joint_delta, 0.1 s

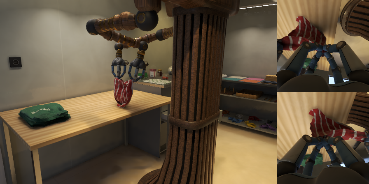R joints 28 87 -105 90 101 -71 -77, 673 -34 1055, -17 17 -97, -69 68 25, 4, tips 0 -10 176, 5 2 172, 0 13 176, -9 -1 174. L joints 12 90 -110 122 74 -86 159, 473 -38 1056, 17 18 -97, -68 -69 -25, 6, tips 0 14 173, 12 1 172, 0 -12 173, -15 0 174. Torso joints 495. Base. Camera -684 1085 1319, 69 -69 -22, -71 -70 0

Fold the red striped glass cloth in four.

R509508517507519499494496t500525481i471499475m499463469r533501472 L495517515505528477502494t500481486i469499477m500530476r533500475 T499 B500500500
